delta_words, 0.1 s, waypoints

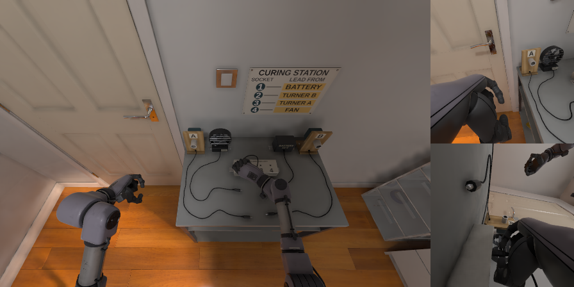R 130 738 415, -13 37 92, -95 -32 0, 8, tips 15 30 108, 22 63 109, 5 44 74, -11 40 66, -27 38 59. L -275 624 222, 41 91 3, 26 -9 -96, 11, tips 16 -28 108, 22 -64 109, 5 -44 74, -11 -40 66, -27 -38 60. Base. Head 0 54. Camera 1603, 0 81 58, 100 0 0

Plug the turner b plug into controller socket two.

R up 10 near 40 tipaway 0 open 1t500500500i500500500m500500500r500500500l500500500 L down 1 tipaway 0 close 1t500500499i500500500m500500501r500500500l500500500 B500500500 E495501
